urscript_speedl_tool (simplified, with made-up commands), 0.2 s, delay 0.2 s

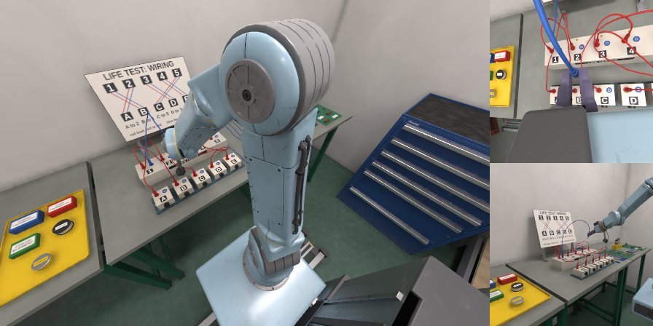R -279 397 443, -59 56 58, 73 6 68, 11. Base. Camera 1497, 0 74 67, 100 0 0

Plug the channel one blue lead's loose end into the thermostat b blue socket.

speedl(in_tool([-0.195, -0.002, 0.126, -0.25, -0.16, -0.03]), a=5)
rq_move(255)
set_base([0.000, 0.000, 0.00])
